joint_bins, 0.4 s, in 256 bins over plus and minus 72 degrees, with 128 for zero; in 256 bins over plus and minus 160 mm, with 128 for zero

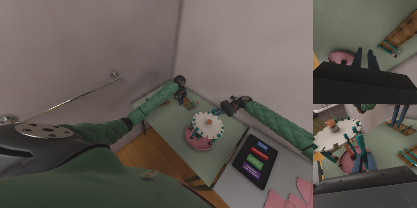R joints 53 48 -71 86 -47 82 81, 702 -199 930, -50 77 -40, 84 55 0, 16. L joints 30 15 -31 98 45 -108 114, 741 51 892, -8 -26 -96, 95 -31 1, 18. Torso joints 811. Base. Camera 136 25 1566, 59 25 -77, 38 -92 -1

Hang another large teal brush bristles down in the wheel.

114 131 135 125 156 140 117 28 148 133 107 106 132 134 76 42 128 128 128 128
